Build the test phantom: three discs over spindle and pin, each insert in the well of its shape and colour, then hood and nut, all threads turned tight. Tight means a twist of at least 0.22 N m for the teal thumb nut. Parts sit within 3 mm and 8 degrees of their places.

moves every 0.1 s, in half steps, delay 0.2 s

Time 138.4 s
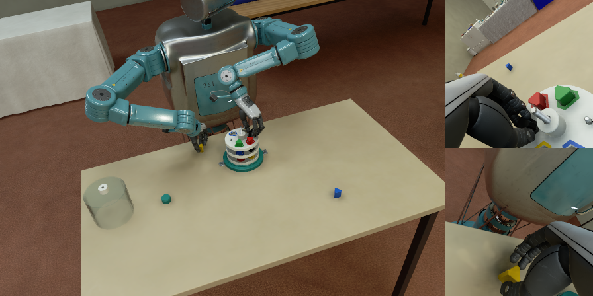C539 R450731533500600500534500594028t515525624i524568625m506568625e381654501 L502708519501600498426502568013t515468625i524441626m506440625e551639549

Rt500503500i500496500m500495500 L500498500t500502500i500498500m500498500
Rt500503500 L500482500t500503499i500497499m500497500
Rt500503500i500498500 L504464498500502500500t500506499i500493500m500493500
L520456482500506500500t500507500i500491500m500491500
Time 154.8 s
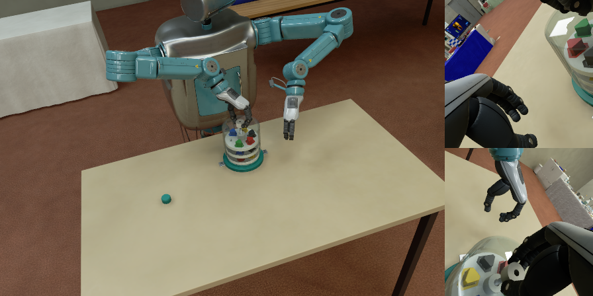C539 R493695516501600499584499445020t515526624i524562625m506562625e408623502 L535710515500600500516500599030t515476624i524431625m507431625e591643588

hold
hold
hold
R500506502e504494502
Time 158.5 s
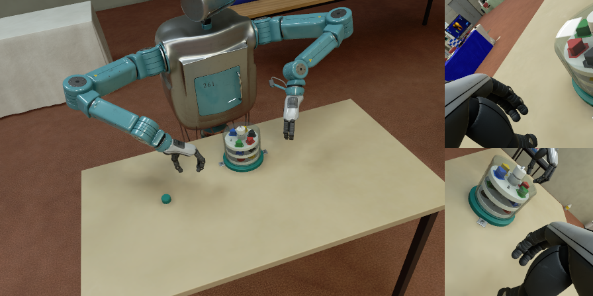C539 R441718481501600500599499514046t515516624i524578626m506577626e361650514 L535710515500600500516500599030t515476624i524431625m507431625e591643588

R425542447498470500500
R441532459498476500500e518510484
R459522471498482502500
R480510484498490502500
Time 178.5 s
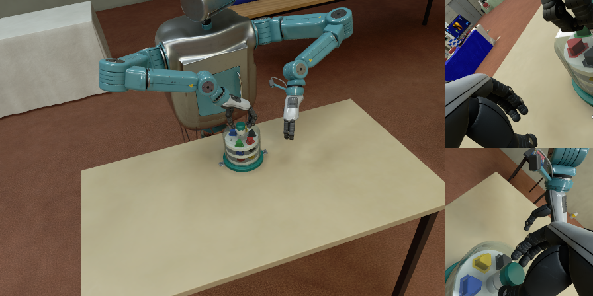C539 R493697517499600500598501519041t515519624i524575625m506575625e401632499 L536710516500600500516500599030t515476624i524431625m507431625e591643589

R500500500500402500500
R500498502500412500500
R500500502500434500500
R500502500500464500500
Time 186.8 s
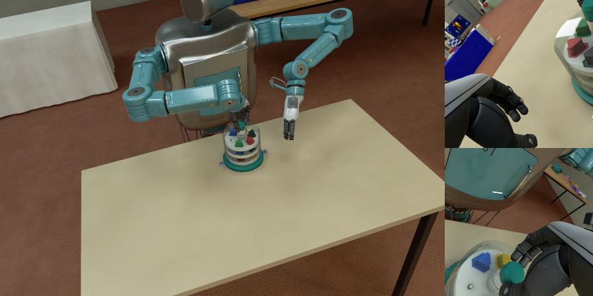C539 R492698517499600500541501591033t515523625i523571625m506570625e415653495 L536710515500600500516500599030t515476624i524431625m507431625e591644589

R500502502500514500500t500503499i501500500m501500500
R500500498500536500500t501515497i500496499m500496498
R500500498500560500500t502520495i499494498m500494497
R500500500500582500500e438468505
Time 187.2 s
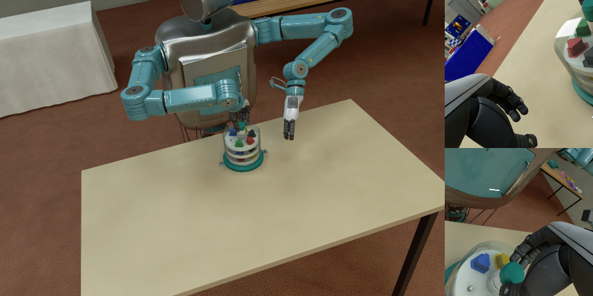C539 R492698517499600500547501588030t515522625i524568625m506567625e414652495 L536710515500600500516500599030t515476624i524431625m507431625e591644589

R502498500500596498500t503518495i499492498m499493497
R502498500500594498500t503521494i499491498m499492497e454436513
R502498500502586498500t503523493i499490497m499491497
R502498500502580498500t504526491i498488496m500489496
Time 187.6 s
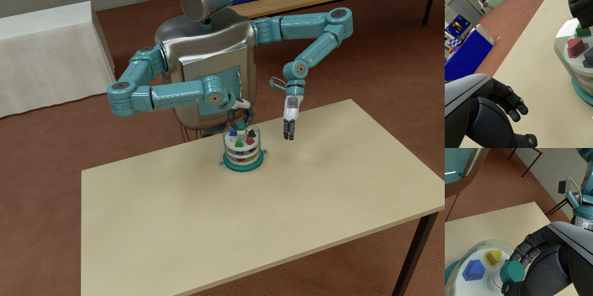C539 R492698516499600499591501543026t514526624i524568625m506567624e400643497 L535710515500600500516500599030t515476624i524431625m507431625e591644589

R502498500500578500500t504525492i498489497m500490497e510448512
R502500500500576500500
R502500500500582500500t503524492
R502500498500592500500t503522493i499491498m500492497e558482501
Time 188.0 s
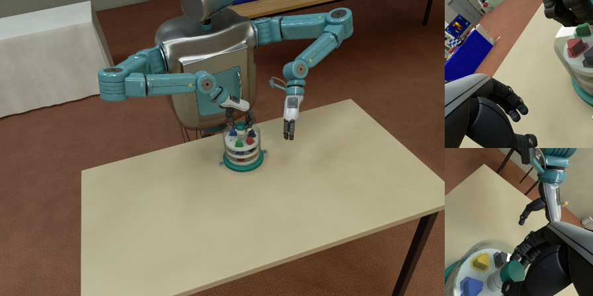C539 R492698516499600500599501487025t514526624i524567625m506566624e401632499 L535710515500600500516500599030t515476624i524431625m507431625e591644589

R502500498500602500500t503520494i499492498m500493497
R502500498500606500500t503519495e598478510
R502500496498608500500t503518495
R502498496498608500500t504517495i499493498m500493498e610486524
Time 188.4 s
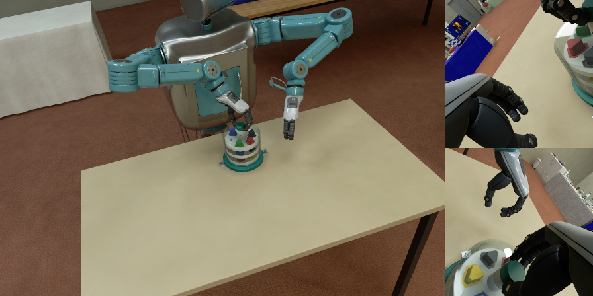C539 R492698517500600501569501428026t514526624i524568625m506567624e415628500 L536710516500600500516500599030t515476624i524431625m507431625e591644588

R502500496498608502500t504518495m500494498
R500500496500608502500
R500500498500608502500t504521494e579502530
R500500498500608502500e571484539
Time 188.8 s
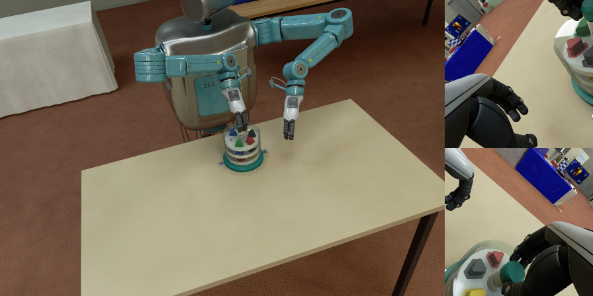C539 R492698516501600501509501400026t514525624i524567625m506566624e431627503 L536710516500600500516500599030t515476624i524431625m507431625e591644588

R500498498498600502500e557504527
R500498498500580502500e536538503
R498500498502564502500t505521494i499493498m500493497e522520504
R498500500502558504500e531446547
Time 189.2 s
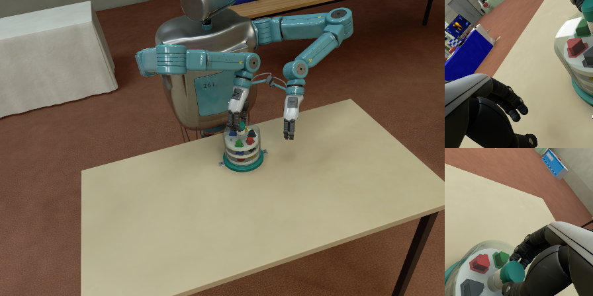C539 R492698517501600500433501426026t513526624i524567625m506566624e446629509 L536710516500600500516500599030t515476624i524431625m507431625e591644589

R498500500500558504500e540404581
R498500498500560502500t506522493i498492498e542416589
R498498498500546500500m499492497e527452561
Rt505523493
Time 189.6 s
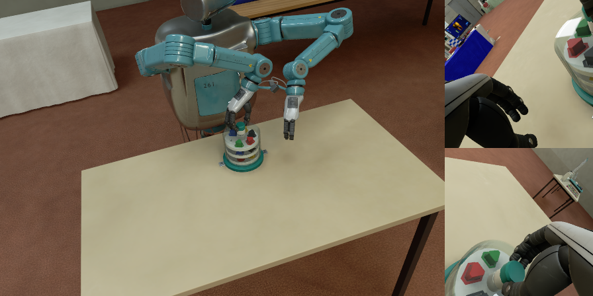C539 R492698517500600500409500460026t514525624i524567624m507566624e454616522 L536710516500600500516500599030t515476624i524431625m507431625e591644589

R498498498502506500500i499491498
hold
hold
Rt502511498i499496499m500496499
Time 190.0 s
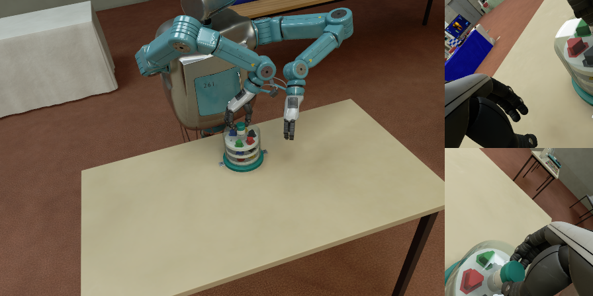C539 R492698517501600500403501474026t514526624i523567625m506566624e455614525 L536710516500600500516500599030t515476624i524431625m507431625e591644588

R498500498502498502500t500499500i499500500m500501500
R498500498502496502500i500501500
R498500498502494502500t501499500i500502500m500502500
R500500500502494500500t501500500i500503500m500502500e498504494
R500500502500492500500t501499500i500504500m500504500e494506490
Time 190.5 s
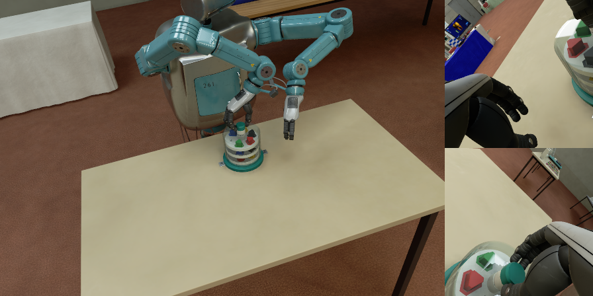C539 R492698516500600500404500472030t513522624i523568625m506567624e455614525 L536710515500600500516500599030t515476624i524431625m507431625e591644589

R500500502500474500500t502496499i501504500m500505500e486510480
R500500502502450502500t502496500m500505501e477516468
R500500500502426502500i501502500e465528451
R500502500500406500500t500500501m501502501e453540439
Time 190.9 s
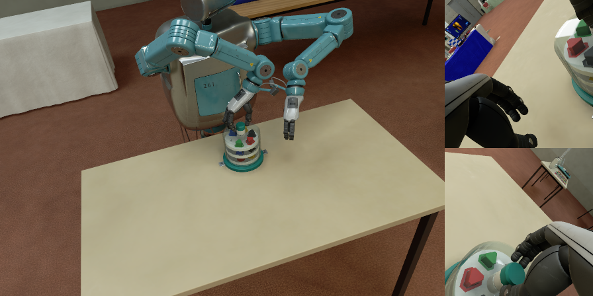C539 R492698516500600500412500453039t515519624i523573625m506573625e452616521 L536710515500600500516500599030t515476624i524431625m507431625e591644589

R502500498500398498500t500501500i500501500
R504500498500396498500
R502500500500396498500
R502500500500396500500
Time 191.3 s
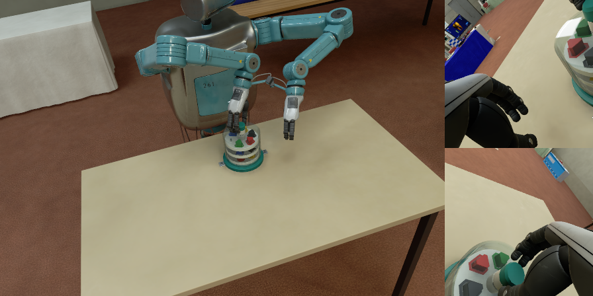C539 R492698516500600500464500407040t515519624i524574625m507574625e442620511 L536710515500600500516500599030t515476624i524431625m507431625e591644589

R500500500500394500500
R502500500500394498500e403506470
R500500500500396498500
R500498500500396500500
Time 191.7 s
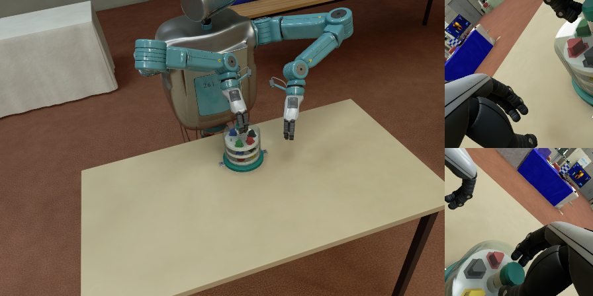C539 R492698516500600500540500408040t515519624i524574625m507574625e425620505 L536710515500600500516500599030t515476624i524431625m507431625e591644589

R500500500500398500500e406522486
R500502500502404500500
R500500500502412500500e448506501
R502500498502422498500
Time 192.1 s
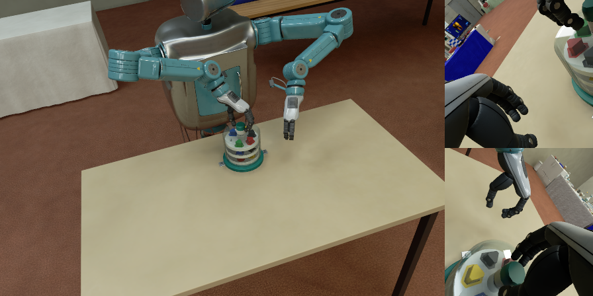C539 R492698517499600500591501459040t515519624i524574625m507574625e406624502 L536710515500600500516500599030t515476624i524431625m507431625e591644589

R504498496500430498500
R502500498500430498500e480564478
R502500500500426500500e489602468
R498502500500422500500e503618470
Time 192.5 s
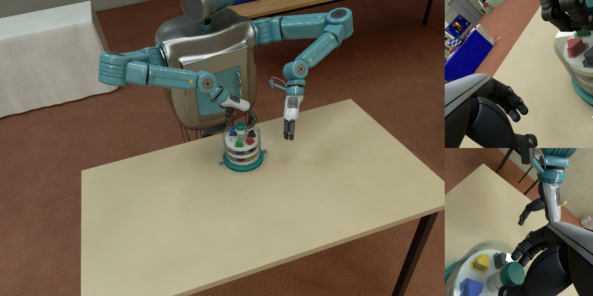C539 R493698517500600500599500512040t515519624i524574625m507574625e401629500 L536710516500600500516500599030t515476624i524431625m507431625e591643589

R498500500500416500500e526600478
R498500500500404500500
R500500500500406500500
R502500502500422500500
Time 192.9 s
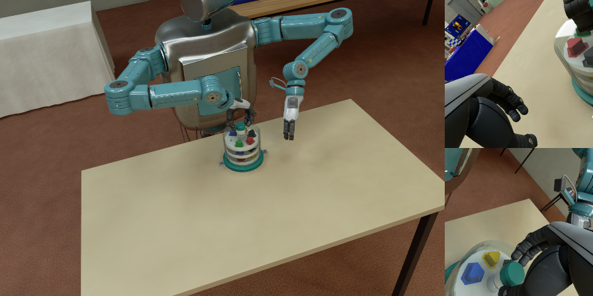C539 R492698517500600500574500567040t515519624i524574625m507574625e405650495 L536710515500600500516500599030t515476624i524431625m507431625e591644588

R502500502500448500500
R500502500498476500500
hold
hold
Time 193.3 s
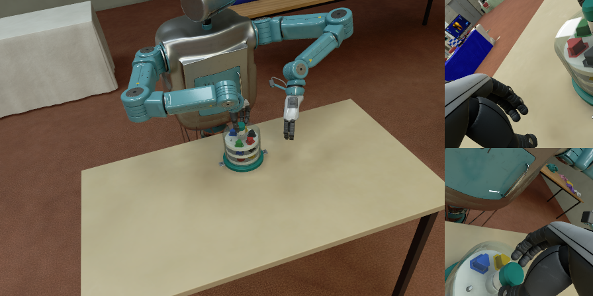C539 R492698517501600501542499591040t515519624i524574625m507574625e414653495 L536710515500600500516500599030t515476624i524431625m507431625e591644589

hold
Rt500505500i500496500m500495500
R500500500500502500500e498492500
R500500500500504500500i500496500m500494499
R500500500500506500500t500499500i500496501m500495500
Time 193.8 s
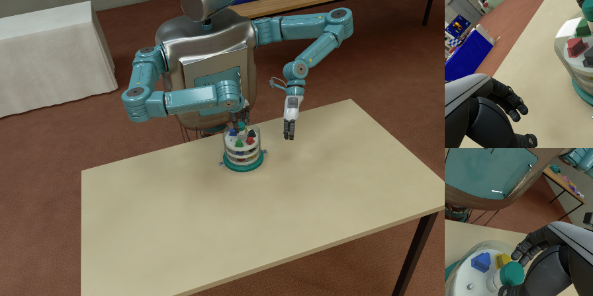C539 R492698517500600500542500591036t515521624i524572625m507572626e415653495 L536710515500600500516500599030t515476624i524431625m507431625e591644588

R500500500500508500500
R500500500500514500500t500501500i500501500m499500500
R500500500500536500500t501513498i499496499m499496498
R500500500500560500500t502525494i499491497m499490496
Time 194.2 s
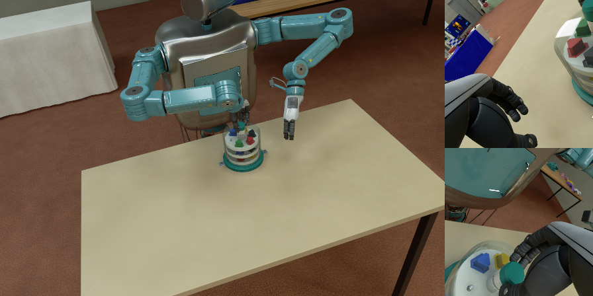C539 R492698517500600500546500589032t515521624i524568626m507567626e414652495 L536710515500600500516500599030t515476624i524431625m507431625e591644589

R500500500500580500500t503531490i498487496m500487495e442468505
R502498500500592500500t504527491i499489496m500489495
R502498500500592500500i499488496m500488495e456436513
R502498500502584498500t503524492i499489497m500488496
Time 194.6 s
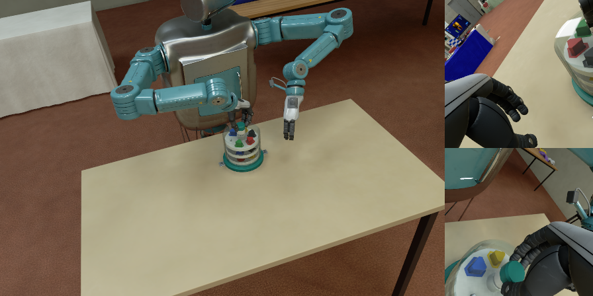C539 R492698516500600499582501558025t514526624i523566625m506565624e402646496 L535710515500600500516500599030t515476624i524431625m507431625e591644589

R502498500502580498500t503522494i498490498m500490497e494436516
R500498502500578500500t503520494i498492498m499491497
R500500502500576502500t503518495i498493498m499492497
R502500500500582500500t503514497i499494499m500494498e538476503
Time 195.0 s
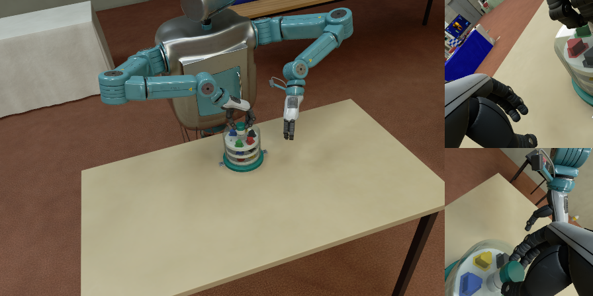C539 R492698516500600500600500501025t514525624i524566625m507565625e400634499 L536710515500600500516500599030t515476624i524431625m507431625e591644589

R502500500500594500500t504513497i499495499
R502500498500604500500t504513497
R502500498500608500500t504512497e600478510
R500498498498608500500m500495498
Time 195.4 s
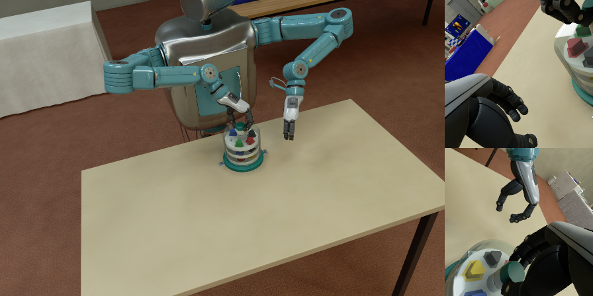C539 R492698516499600500587500450026t514525624i524566625m506565625e406630499 L535710515500600500516500599030t515476624i524431625m507431625e591644588

R500498500498608502500t503513497
R502500500500608502500t503515497m499494498e600498524
R502498500500608502500t503516496i499494498
R500498500498608502500e579498532
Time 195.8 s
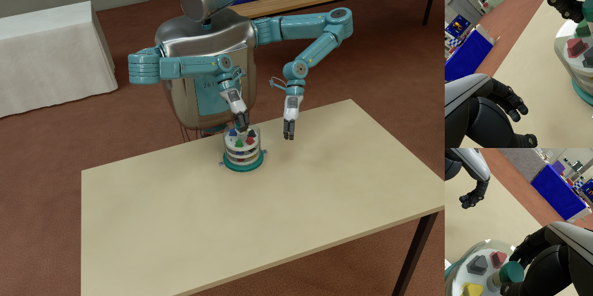C539 R492698516500600501518500402026t515524624i524566625m506565625e432627503 L536710515500600500516500599030t515476624i524431625m507431625e591644588

R500498500498606502500t504516496e571486539
R500498500500596502500t504517496m500493498e554506525
R500498500500576502500t504518496e534534503
R500498498500560502500
